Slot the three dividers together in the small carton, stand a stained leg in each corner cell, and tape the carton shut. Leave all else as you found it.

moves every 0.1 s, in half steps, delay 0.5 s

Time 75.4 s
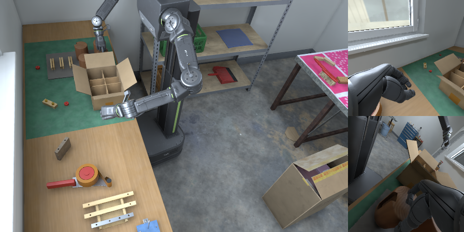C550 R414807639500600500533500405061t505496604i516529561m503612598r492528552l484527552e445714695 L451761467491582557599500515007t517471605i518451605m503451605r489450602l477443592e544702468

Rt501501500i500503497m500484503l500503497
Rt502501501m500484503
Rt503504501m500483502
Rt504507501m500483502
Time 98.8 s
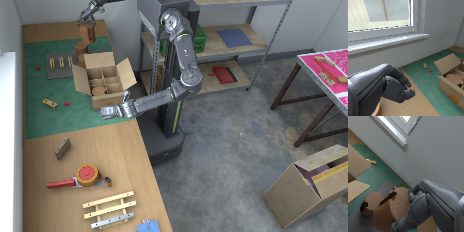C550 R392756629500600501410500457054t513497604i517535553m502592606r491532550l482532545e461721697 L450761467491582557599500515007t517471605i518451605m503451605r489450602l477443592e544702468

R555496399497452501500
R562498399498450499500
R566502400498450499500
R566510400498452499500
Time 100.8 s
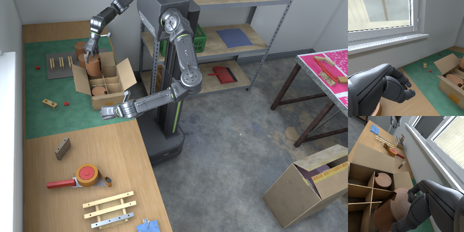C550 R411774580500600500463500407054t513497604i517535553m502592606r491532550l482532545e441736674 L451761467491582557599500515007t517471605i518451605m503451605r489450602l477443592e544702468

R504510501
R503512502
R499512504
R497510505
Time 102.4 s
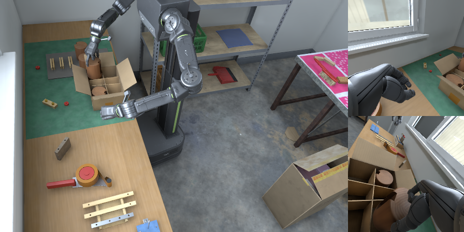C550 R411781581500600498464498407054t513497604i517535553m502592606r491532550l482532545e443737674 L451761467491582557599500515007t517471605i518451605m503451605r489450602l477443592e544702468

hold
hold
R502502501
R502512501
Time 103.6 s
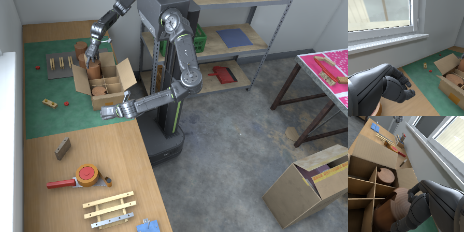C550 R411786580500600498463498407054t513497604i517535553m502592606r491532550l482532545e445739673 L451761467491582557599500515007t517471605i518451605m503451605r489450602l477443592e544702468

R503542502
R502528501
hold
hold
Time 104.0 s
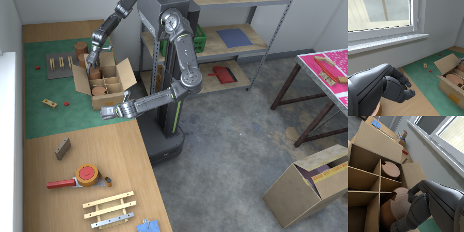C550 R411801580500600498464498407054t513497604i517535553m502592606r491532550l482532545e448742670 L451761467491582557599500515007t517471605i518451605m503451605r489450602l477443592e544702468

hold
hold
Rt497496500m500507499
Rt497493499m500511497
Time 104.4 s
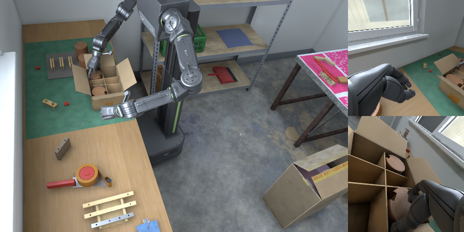C550 R411807580499600498464498407054t513497604i517535553m502592606r491532550l482532545e449744668 L451761467491582557599500515007t517471605i518451605m503451605r489450602l477443592e544702468

Rt497492498m500513496
R501502503t499497499m500506497
R501500503t500502500m500502498
Rt500504501m499498499
Rt501506501m499495501
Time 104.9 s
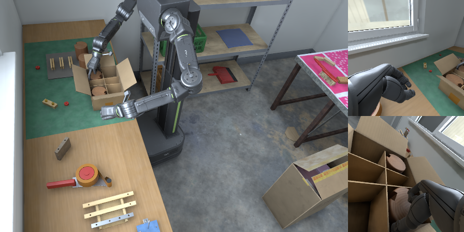C550 R411807580499600498464498407059t510494604i517535553m502597605r491532550l482532545e449744668 L451761467491582557599500515007t517471605i518451605m503451605r489450602l477443592e544702468

R499500502t500502500m498493502
Rm498493503
Rt500498500m500499501
Rt499499500m501503500
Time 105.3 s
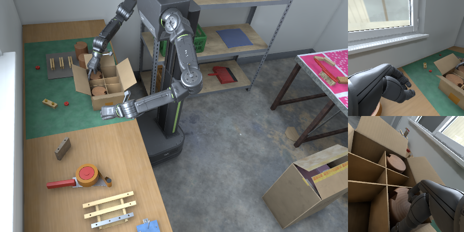C550 R412807580499600498464498407061t510494604i517535553m503600603r491532550l482532545e449744668 L451761467491582557599500515007t517471605i518451605m503451605r489450602l477443592e544702468

Rm502507499
Rm502505499
Rm501502499
R502498501m500499499
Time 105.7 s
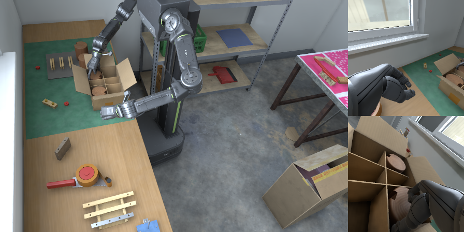C550 R411807580499600498464498407057t510495604i517535553m501594606r491532550l482532545e449744668 L451761467491582557599500515007t517471605i518451605m503451605r489450602l477443592e544702468

R502490501m499498500
R501476503
R501454503
R501430503
R501406503t500501500e488482518
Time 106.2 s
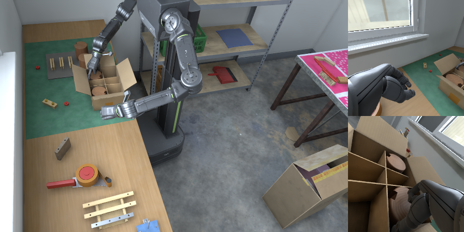C550 R411807580499600498464498407059t510495604i517535553m503599605r491532550l482532545e449744668 L451761467491582557599500515007t517471605i518451605m503451605r489450602l477443592e544702468

R497390505m501500499e481478521
R481386514t500502500
R460392523
R429416536
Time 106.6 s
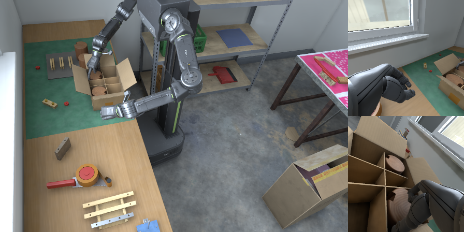C550 R411803580499600498464498407059t510495604i517535553m502598605r491532550l482532545e448742670 L451761467491582557599500515007t517471605i518451605m503451605r489450602l477443592e544702468

R403444550501498498500
R385470557
R377486563
R374494567500498500500
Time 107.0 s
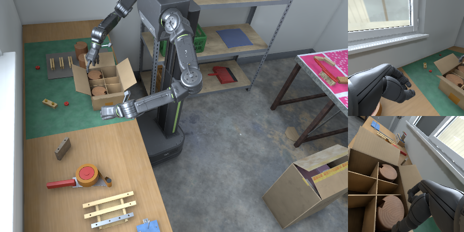C550 R410787581499600498463498407057t510497604i517535553m503598604r491532550l482532545e444738674 L451761467491582557599500515007t517471605i518451605m503451605r489450602l477443592e544702468

R375496572
R383498582
R398500595502498501500
R427502613
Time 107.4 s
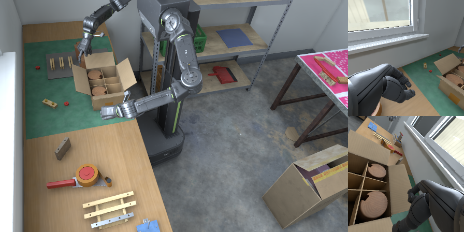C550 R395778588500600499464499407056t510497604i517535553m503598604r491532550l482532545e436730677 L451761467491582557599500515007t517471605i518451605m503451605r489450602l477443592e544702468

R459502627502498501500
R494504636
R521506638502498501500
R541508635
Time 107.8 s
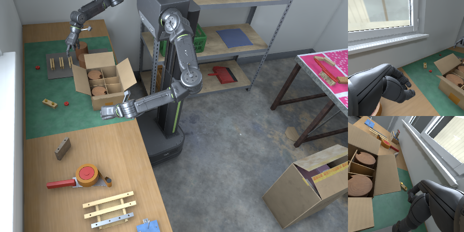C550 R374778601500600499466499406056t510497604i517535553m503598604r491532550l482532545e430724678 L451761467491582557599500515007t517471605i518451605m503451605r489450602l477443592e544702468

R549512630e547436566
R542524623503498499500e544452549
R530538615
R514552599501498498500
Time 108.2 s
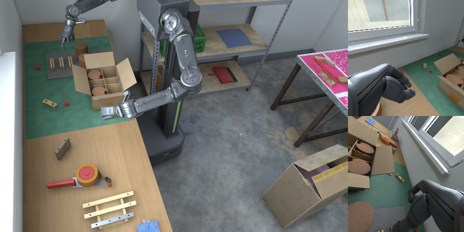C550 R369779622500600499466499406056t510497604i517535553m503598604r491532550l482532545e434717687 L451761467491582557599500515007t517471605i518451605m503451605r489450602l477443592e544702468

R503558580
R496552558
R494538537
R496522519
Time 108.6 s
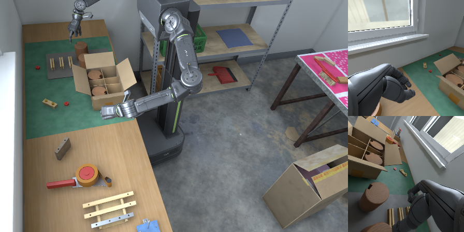C550 R375781639500600499467499406057t510497604i517535553m503598604r491532550l482532545e441708696 L451761468491582557599500515007t517471605i518451605m503451605r489450602l477443592e544702468

hold
hold
hold
R502500501
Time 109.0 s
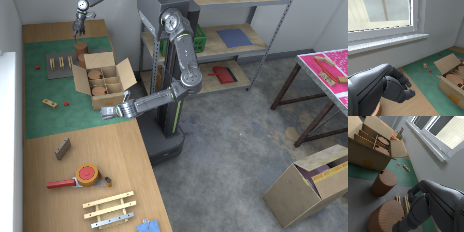C550 R376790652500600499468499405057t510497604i517535553m503598604r491532550l482532545e444714694 L451761467491582557599500515007t517471605i518451605m503451605r489450602l477443592e544702468

hold
Rt499499500m500508497
Rm500511496
Rm500510496
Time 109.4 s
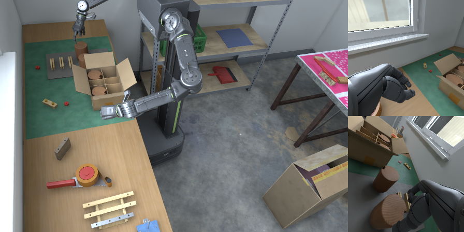C550 R375792653500600500468500405057t510497604i517535553m503598604r491532550l482532545e444715694 L451761467491582557599500515007t517471605i518451605m503451605r489450602l477443592e544702468

Rm500507497
hold
Rm500503499
hold
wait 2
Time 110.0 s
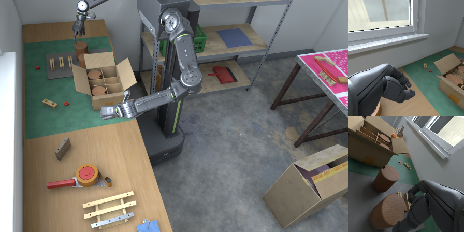C550 R375792653500600500468500405064t509496604i517535553m503610599r491532550l482532545e444715694 L451761467491582557599500515007t517471605i518451605m503451605r489450602l477443592e544702468

hold
hold
R503498499
hold
hold
R503498499
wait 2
R503504499
R503510499
R501524498
R501536498502498501500
R500546500
R501552498
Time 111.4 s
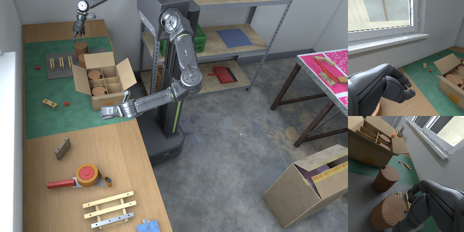C550 R375792653500600500468500405065t509496604i517535553m503612598r491532550l482532545e444715694 L451761467491582557599500515007t517471605i518451605m503451605r489450602l477443592e544702468

R503554499
R503550499
R503540499
R502528501
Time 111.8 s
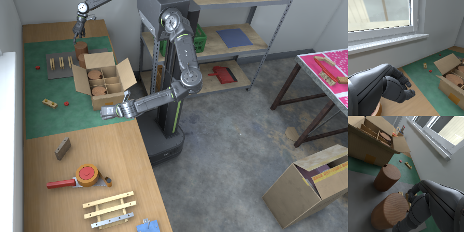C550 R375797653500600500468500405065t509496604i517535553m503612598r491532550l482532545e443719691 L451761467491582557599500515007t517471605i518451605m503451605r489450602l477443592e544702468

R502516501
hold
hold
hold
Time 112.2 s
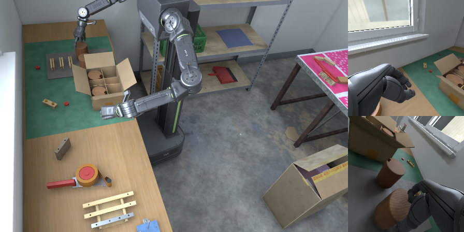C550 R375805653500600500469500405065t509496604i517535553m503612598r491532550l482532545e443725687 L451761467491582557599500515007t517471605i518451605m503451605r489450602l477443592e544702468

hold
Rt501504501m500487506
Rm500484507
Rm500484506
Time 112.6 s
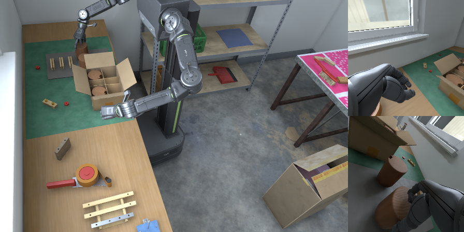C550 R375807653500600500469500405065t509496604i517535553m503612598r491532550l482532545e443726685 L451761467491582557599500515007t517471605i518451605m503451605r489450602l477443592e544702468

Rm500484504
Rm500483503
Rt501502499m499483503
Rt501505499m499483502
Rt502510499m500483502
Rt501513500
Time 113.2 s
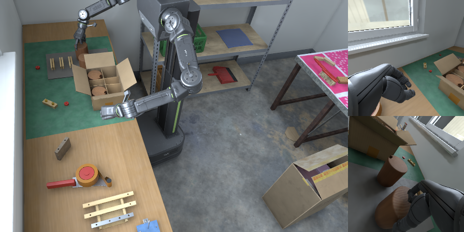C550 R375807653500600500469500405054t509500605i517535553m503598605r491532550l482532545e443726685 L451761467491582557599500515007t517471605i518451605m503451605r489450602l477443592e544702468

Rt500515500
Rt499517500
hold
hold
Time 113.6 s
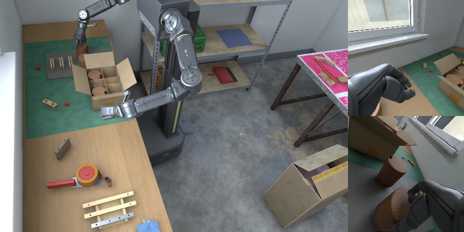C550 R375807653500600500469500405054t512497604i517535553m502592606r491532550l482532545e443726686 L451761467491582557599500515007t517471605i518451605m503451605r489450602l477443592e544702468

R500488500
R502474501
R502448501
R502420501e501442544
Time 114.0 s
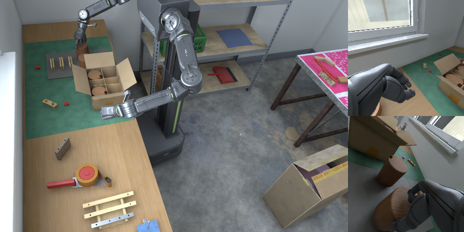C550 R375807653500600500469500405052t514499604i517535553m502593606r491532550l482532545e443726686 L451761467491582557599500515007t517471605i518451605m503451605r489450602l477443592e543702468

R502388501e499416555
R502368501e495398557
R490358500e486394546
R472358502e477404530
R444368508e464432507
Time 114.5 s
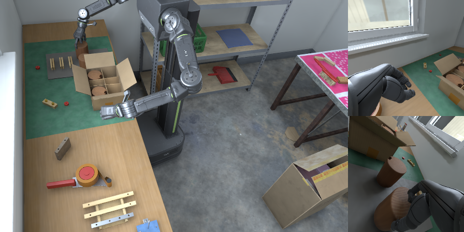C550 R375801653500600501469501405052t514500604i517535553m501593606r491532550l482532545e443722689 L450761468491582557599500515007t517471605i518451605m503451605r489450602l477443592e544702468

R419382512e454468486
R404392509497496501500e442498465
R408400500500490500500
R451418466500476500500
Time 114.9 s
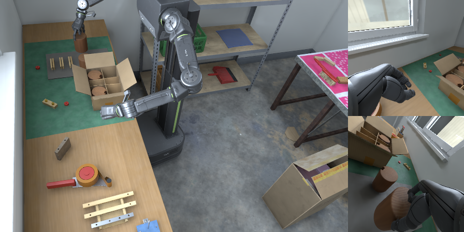C550 R373781654500600501468501405052t514500604i517535553m501593606r491532550l482532545e442706697 L451761468491582557599500515007t517471605i518451605m503451605r489450602l477443592e544702468

R502440431500464500500
R550462406499458502500
R581478393499454502500
R597488390499454502500
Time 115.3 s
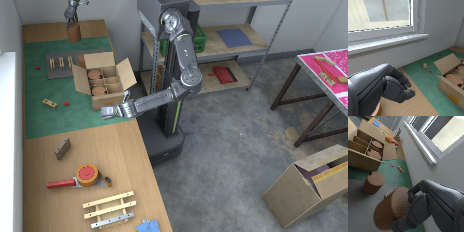C550 R361765655500600500470500405052t514500604i517535553m501594606r491532550l482532545e434703694 L450761467491582557599500515007t517471605i518451605m503451605r489450602l477443592e544702468

R603494389499454502500
R605496390498454499500
R605496390498454499500
R604496387498454499500e485522480
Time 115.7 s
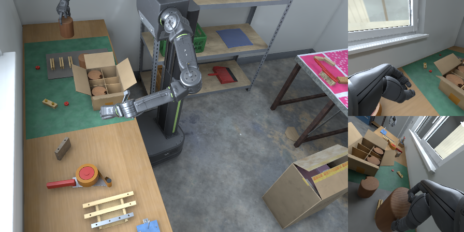C550 R360757645500600500487500401052t514500604i517535553m501594606r491532550l482532545e431704691 L450761468491582557599500515007t517471605i518451605m503451605r489450602l477443592e544702468

R606496388498454499500e478522473
R606496388498454499500e469518467
R606496388498452499500e463520458
R606496388497452501500e457520449
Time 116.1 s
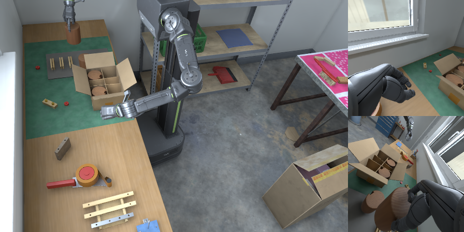C550 R376756628500600501513501401052t514500604i517535553m501594606r491532550l482532545e431706691 L451761468491582557599500515007t517471605i518451605m503451605r489450602l477443592e544702468

R603496389497454501500e451520437
R603496389498454499500e447516429
R603494389498454499500e440512415
R606494388498454499500e438508407
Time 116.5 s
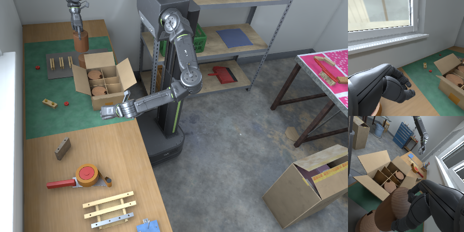C550 R392756610500600501537501407052t514500604i517535553m501594606r491532550l482532545e427709686 L451761467491582557599500515007t517471605i518451605m503451605r489450602l477443592e544702468

R605494390498452499500e435502393
R605496390498452499500e439502383
R605496390498454499500e444498369
R604502392498456499500e451496362
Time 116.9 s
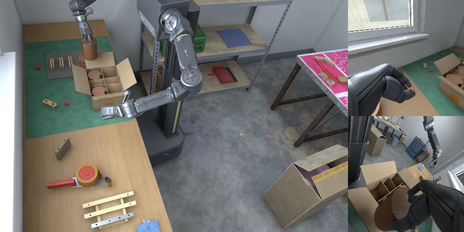C550 R407756593499600501559501419052t514500604i517535553m501594606r491532550l482532545e419711676 L451761467491582557599500515007t517471605i518451605m503451605r489450602l477443592e544702468

R599510398498458499500e465498360
R587530409498462499500e483512372
R574550424498470499500e501528392
R552568446498480499500e513538421
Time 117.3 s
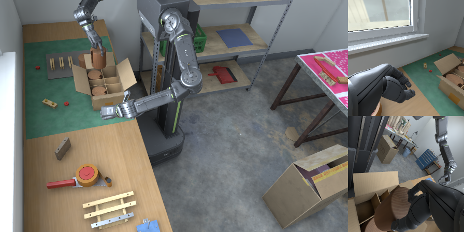C550 R425756573499600501580501439052t514500604i517535553m501594606r491532550l482532545e410712658 L451761467491582557599500515007t517471605i518451605m503451605r489450602l477443592e544702468

R537576464e519540448
R521566480e518534471
R511550491497498501500e514524483
R507528497
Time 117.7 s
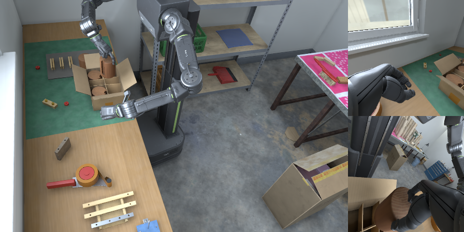C550 R437759559500600501590501456052t514500604i517535553m501594606r491532550l482532545e406713638 L451761467491582557599500515007t517471605i518451605m503451605r489450602l477443592e544702468

hold
hold
hold
hold
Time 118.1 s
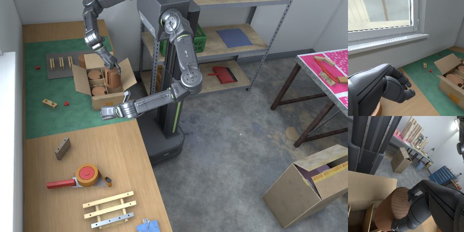C550 R443772552500600501592500462052t514500604i517535553m501594606r491532550l482532545e408719631 L451761467491582557599500515007t517471605i518451605m503451605r489450602l477443592e544702468

hold
hold
hold
R501496506
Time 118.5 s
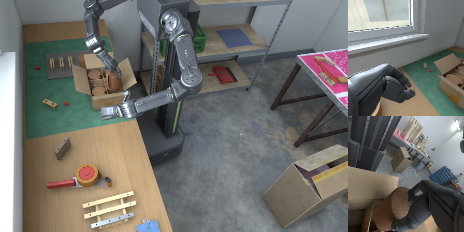C550 R443774552500600500593500462052t514500604i517535553m501594606r491532550l482532545e409720631 L451761467491582557599500515007t517471605i518451605m503451605r489450602l477443592e544702468

hold
hold
R501496503
hold
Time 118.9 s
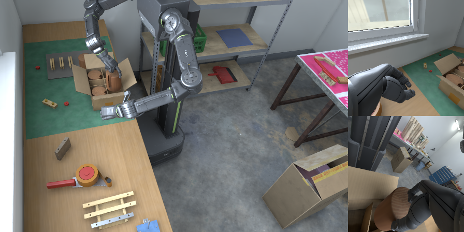C550 R443774552500600500593500462052t514500604i517535553m501594606r491532550l482532545e409720631 L451761467491582557599500515007t517471605i518451605m503451605r489450602l477443592e544702468

hold
R502498504
R503502507501500498500
R502506508502500497500
R503510507
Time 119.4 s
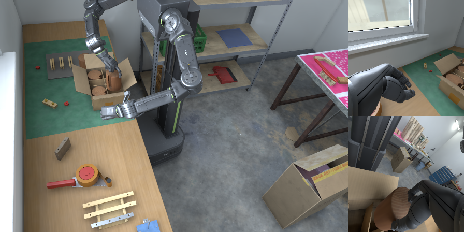C550 R443774552500600500593500462052t514500604i517535553m501594606r491532550l482532545e409720631 L451761467491582557599500515007t517471605i518451605m503451605r489450602l477443592e544702468

R501512506
R503512502
R504510501
R507510500
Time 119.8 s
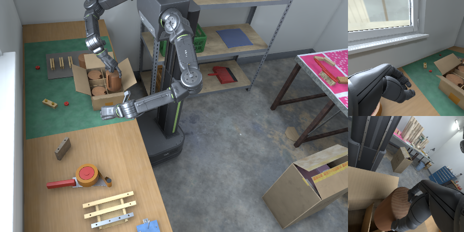C550 R443774553500600501593500462052t514500604i517535553m501594606r491532550l482532545e409720631 L451761467491582557599500515007t517471605i518451605m503451605r489450602l477443592e544702468

R507510500
R506510502
R505510503
R503510502
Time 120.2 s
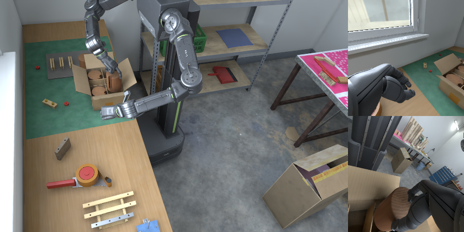C550 R444777553501600501593499462052t514500604i517535553m501594606r491532550l482532545e410721631 L451761467491582557599500515007t517471605i518451605m503451605r489450602l477443592e544702468

R503510502
R501508503
R501504503
hold
